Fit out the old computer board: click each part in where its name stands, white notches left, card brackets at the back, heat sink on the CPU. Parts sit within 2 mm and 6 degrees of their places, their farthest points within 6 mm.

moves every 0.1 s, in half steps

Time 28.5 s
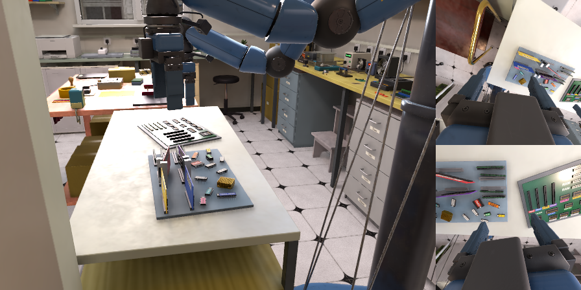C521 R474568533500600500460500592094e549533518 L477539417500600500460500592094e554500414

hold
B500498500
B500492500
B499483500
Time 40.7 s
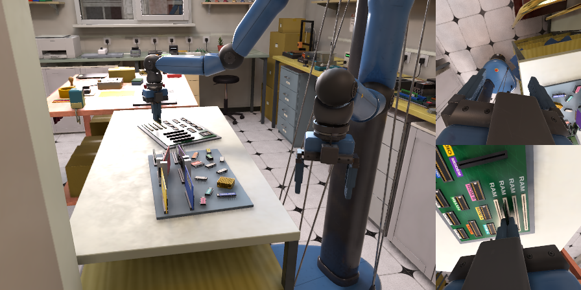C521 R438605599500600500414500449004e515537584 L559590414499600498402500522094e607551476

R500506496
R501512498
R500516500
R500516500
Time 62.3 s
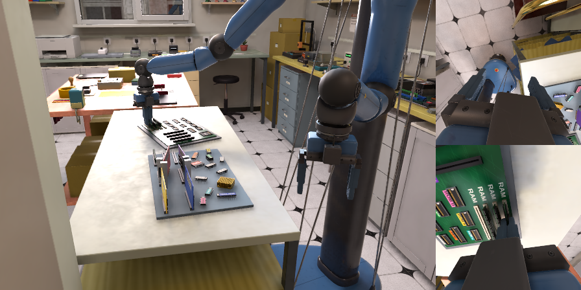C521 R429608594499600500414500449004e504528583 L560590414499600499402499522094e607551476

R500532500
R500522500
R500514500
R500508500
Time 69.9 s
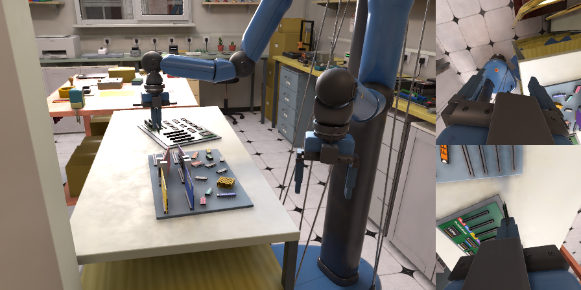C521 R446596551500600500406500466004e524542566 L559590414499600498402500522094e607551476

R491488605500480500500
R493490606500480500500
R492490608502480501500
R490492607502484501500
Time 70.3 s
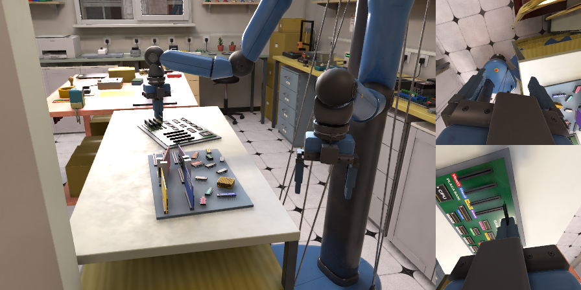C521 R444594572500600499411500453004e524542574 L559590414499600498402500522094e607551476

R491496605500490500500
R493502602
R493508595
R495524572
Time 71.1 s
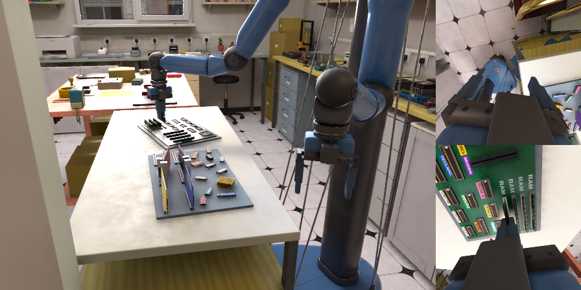C521 R442603602500600500414500450004e520539584 L559590414499600498402500522094e607551476

R501508498
hold
R500500500
hold
hold
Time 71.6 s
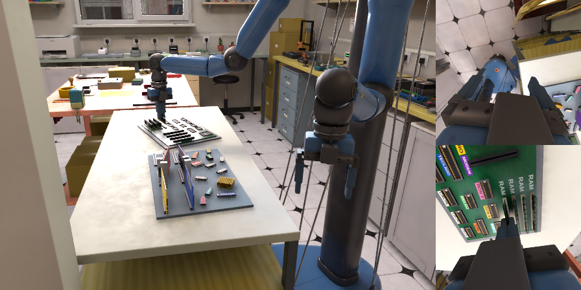C521 R442604601500600500414500450004e520539584 L559590414499600498402500522094e607551476

R500508500
R500514500
R502518501
R502516501
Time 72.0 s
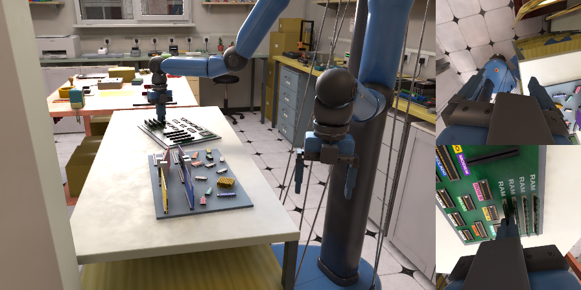C521 R442607601500600500414500449004e519539584 L559590414499600498402500522094e607551476

R500510500
hold
hold
hold
R500522500
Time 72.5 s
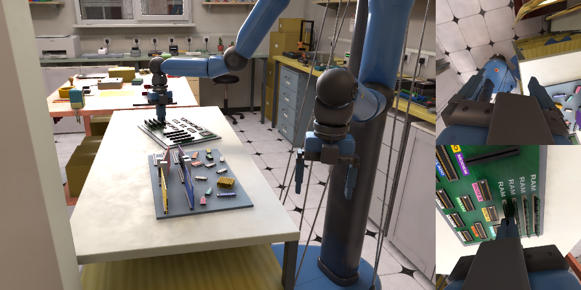C521 R442608601500600500414500450004e519539584 L559590414499600498402500522094e607551476

R502538501
R501538503
hold
hold
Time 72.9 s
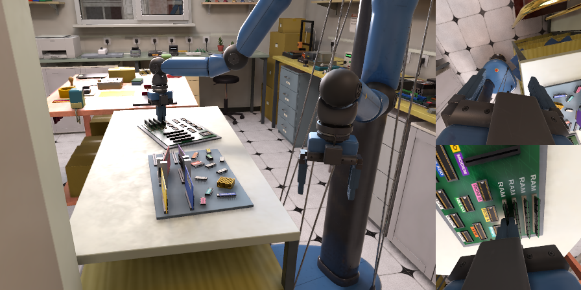C521 R442608601499600500414499450004e518538585 L560590414499600499402499522094e607551476

R502530501
R502522501
R501514503
R501508503
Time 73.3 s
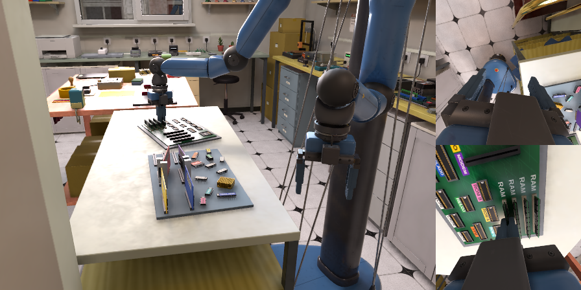C521 R442608601500600500414499450004e519539585 L559590414499600499402500522094e607552476

R499502502
R499498502
R499496502
R499494502
hold
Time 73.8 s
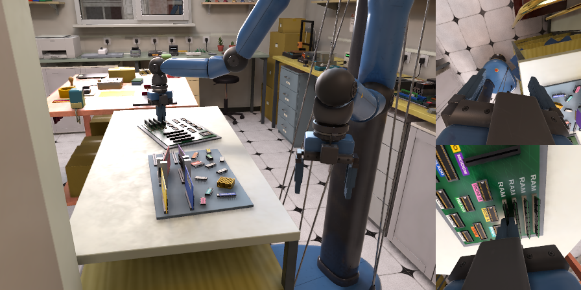C521 R442608601500600500414500450004e520539584 L559590414499600498402500522094e607552476

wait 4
R499494502500500500510
R499494502500500500506
hold
hold
R500498500
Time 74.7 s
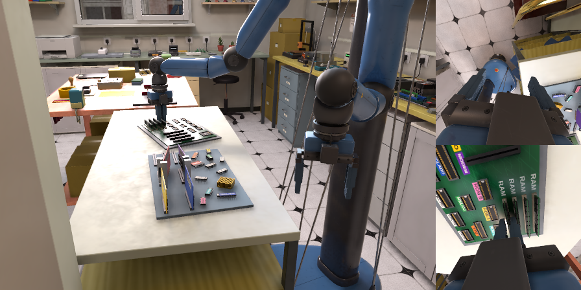C521 R442607602500600500414500450010e519539585 L559590414499600498402500522094e607551476

hold
R501492498
R502478497
R510470487500500500514
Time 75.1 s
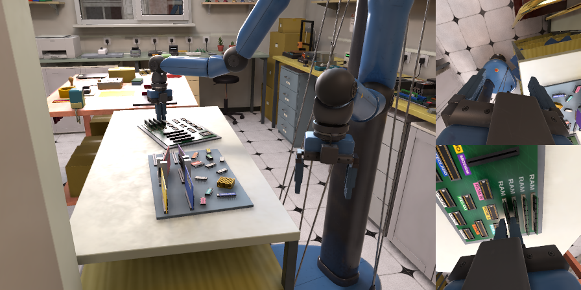C521 R442605601500600500414500450010e520539584 L559590414499600498402500522094e607551476

R522470472
R538478451
R552490429
R560498415501504498500
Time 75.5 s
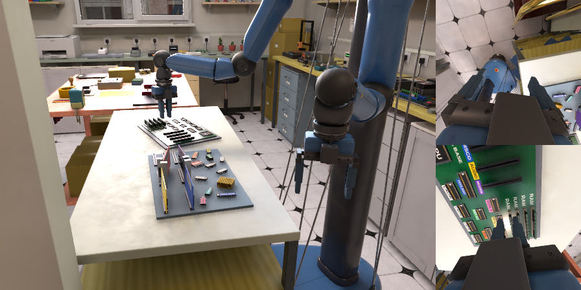C521 R449600591499600500414500450025e529544580 L559590414499600498402500522094e607551476

R562500412501510498500
R564502413498516499500
R564502413498522499500
R564502413498526499500
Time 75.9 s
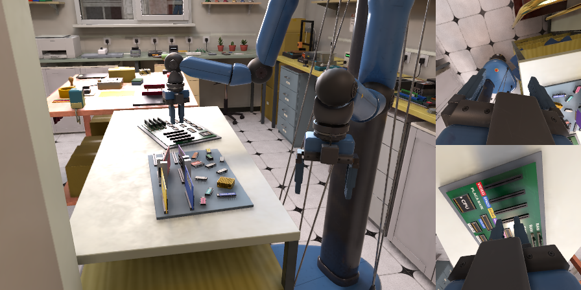C521 R464600571500600500408500460024e543549574 L559590414499600498402500522094e607551476

R562502412498526499500
R562504412500526500500
R562506412500524500500
R562510412498520499500
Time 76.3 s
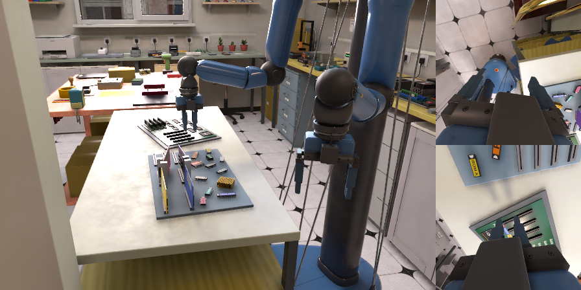C521 R478601552500600501402500479024e555551572 L559590414499600498402500522094e607551476

R561514413
R557518420
R548520431
R536520447
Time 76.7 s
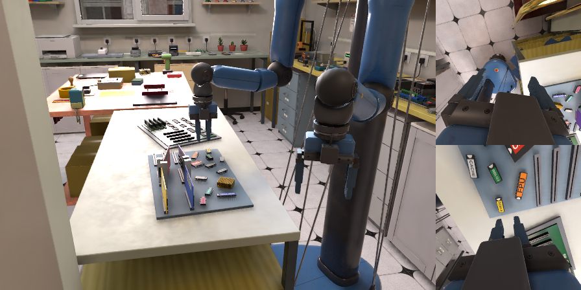C521 R490604534500600501401500483024e560551572 L559590414499600498402500522094e607551476

R522520464
R513516480
R505510492
R504504498
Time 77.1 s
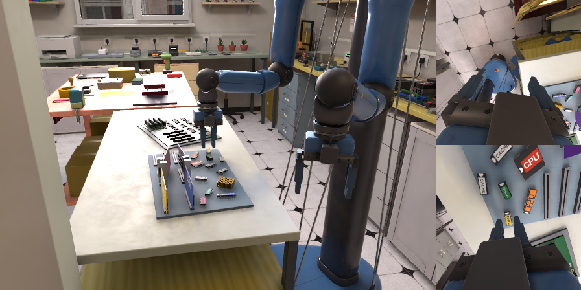C521 R494608529500600500401500483024e561551572 L559590414499600498402500522094e607551476

hold
R500500500
R500500500500502500500
hold
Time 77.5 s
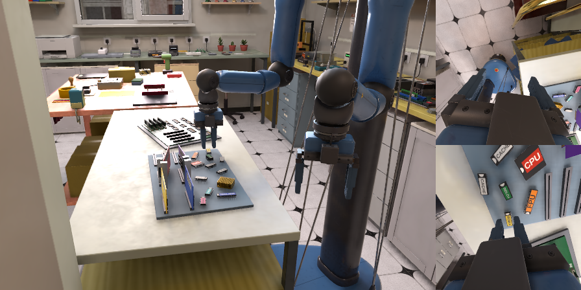C521 R494608529500600500401500483024e561551572 L559590414499600498402500522094e607551476

hold
R500510500
R500520500
R498518499
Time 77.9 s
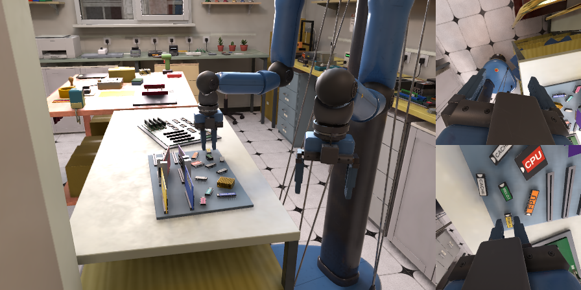C521 R494610529500600500401500484024e561551572 L559590414499600498402500522094e607552476

R498512499
hold
hold
R500500500499500502475
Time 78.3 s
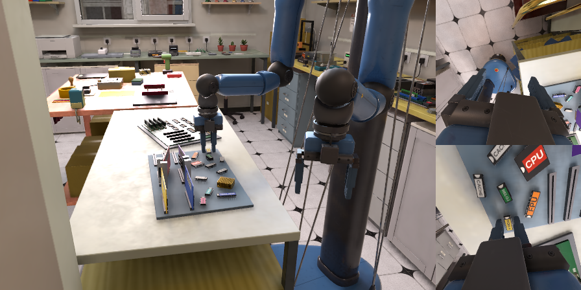C521 R494612529500600500401500484024e561551572 L559590414499600498402500522094e607551476

hold
hold
hold
hold
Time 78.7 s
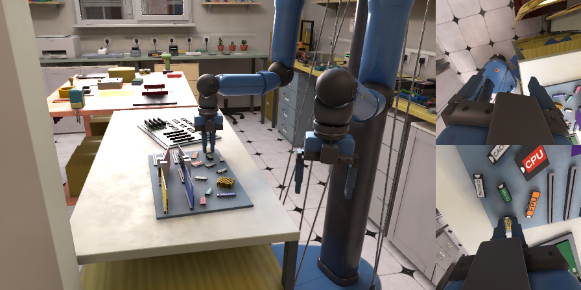C521 R494612529500600500401500484014e561551573 L559590414499600498402500522094e607551476

hold
hold
hold
R499486506
R494474513
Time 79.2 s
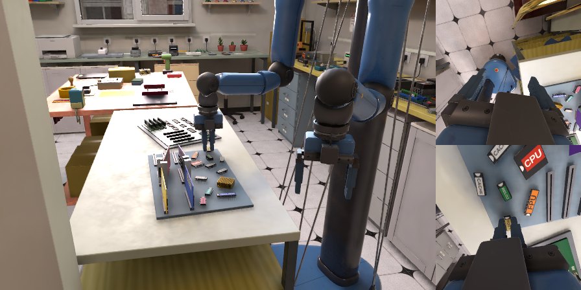C521 R493610530500600499401499484014e561551573 L559590414499600498402500522094e607552476

R483472532
R470476552
R458482571
R451486583503498499500
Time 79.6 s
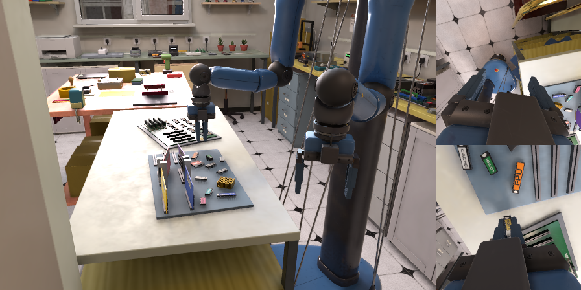C521 R486605542500600499401500483014e560551573 L559590414499600498402500522094e607551476

R449488586503490499500
R448488588502482501500
R448490588502476501500
R448490588502474501500
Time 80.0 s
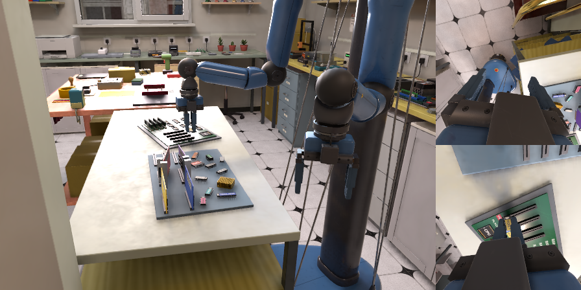C521 R475603561500600500405500469014e554551573 L559590414499600498402500522094e607551476

R448490588500472500500
R448492588500472500500
R448492588502476501500
R449492589502482501500
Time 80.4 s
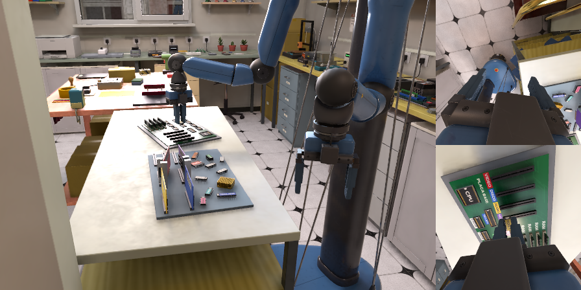C521 R463601581500600499412500452014e544549575 L559590414499600498402500522094e607551476

R450494587502490501500
R452500581
R460510567
R471520550
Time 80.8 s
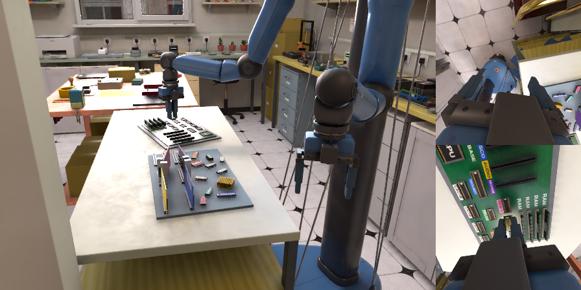C521 R454603597500600500414500449014e533546581 L559590414499600498402500522094e607551476

R481524531
R489520517
R496514507
R498506503
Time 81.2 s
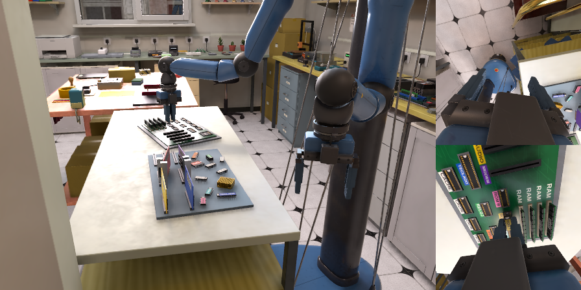C521 R451607601500600500414500449014e529544583 L559590414499600498402500522094e607551476

hold
R500500500
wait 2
R500510500
R500518500
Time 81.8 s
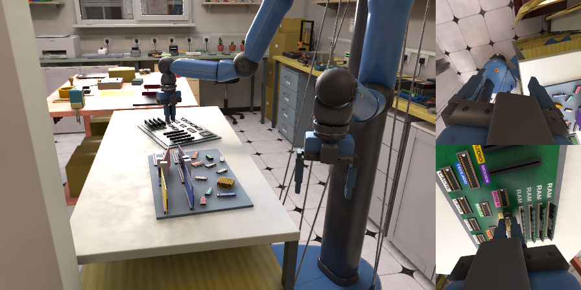C521 R451608601500600500414500450014e529544583 L559590414499600498402500522094e607551476

R500516500
R500512500
R500506500
hold
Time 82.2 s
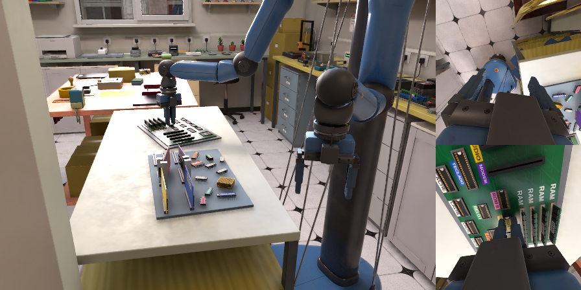C521 R451610601500600500414500449014e529544583 L559590414499600498402500522094e607551476

hold
hold
R500522500
R500538500
R500538500
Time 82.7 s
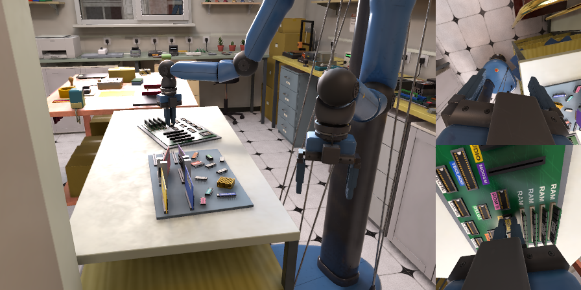C521 R451610601499600500414500450014e528543583 L560590414499600499402499522094e607551476

R499540502
hold
hold
R500530500
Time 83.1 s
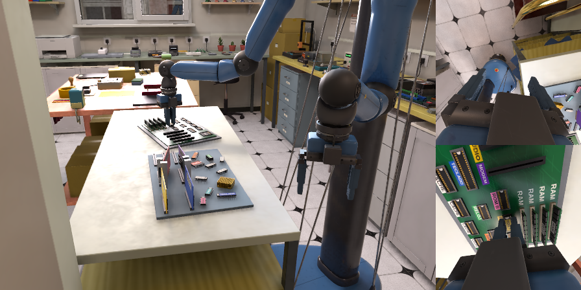C521 R451610601499600500414500450014e528543583 L560590414499600499402499522094e607551476

R500522500
R500514500
R500508500
R500504500
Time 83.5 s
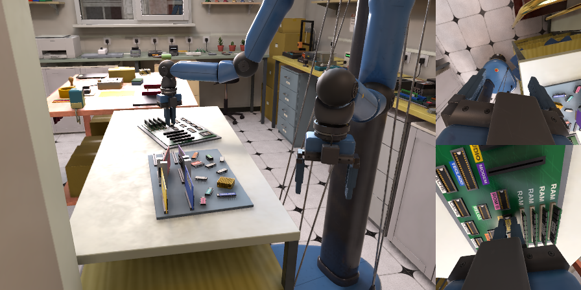C521 R451610601500600500414500450014e529544583 L559590414499600498402500522094e607552476

R499500502
R499496502
hold
R498494499
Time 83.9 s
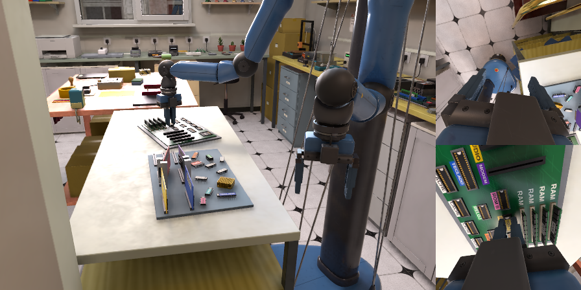C521 R451610601500600500414500450014e529544583 L559590414499600498402500522094e607552476

hold
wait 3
R499494502500500500510
R499494502500500500509
hold
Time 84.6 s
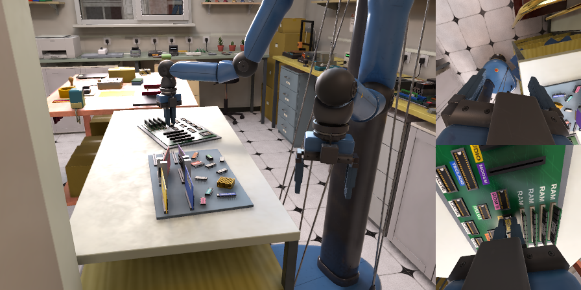C521 R451610601500600500414500449014e529544583 L559590414499600498402500522094e607552476

hold
hold
R503500499
R504496498499500502500
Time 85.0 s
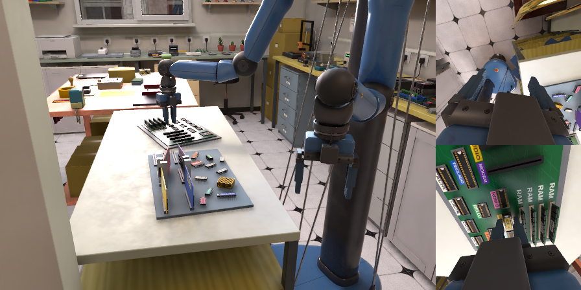C521 R451609601500600500414500450023e528544583 L559590414499600498402500522094e607551476

R502482497501500503500
R506466487501500503500
R514454471501500503503
R527462449
